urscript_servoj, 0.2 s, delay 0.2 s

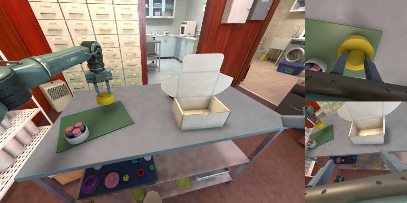R joints -6 68 70 143 -67 94 28, 282 -298 261, 68 41 -60, 41 -90 -15, 110. L joints 101 25 -96 46 -82 96 47, 620 253 118, 0 0 -100, 44 -90 0, 39. Torso joints 272. Base. Head 0 34. Camera 118 0 408, 82 0 -57, 0 -100 0
servoj([-0.0963, 1.1810, 1.2187, 2.4920, -1.1671, 1.6427, 0.4917]) # right
rq_move(0) # right
servoj([1.7687, 0.4348, -1.6810, 0.8049, -1.4227, 1.6765, 0.8211]) # left
rq_move(165) # left
set_torso([0.272])
set_base([0.000, 0.000, 0.0000])
set_head([0.0004, 0.6005])

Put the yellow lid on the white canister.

servoj([1.8087, 0.6474, -1.6896, 1.1204, -1.4088, 1.6827, 1.4396]) # left
rq_move(253) # left
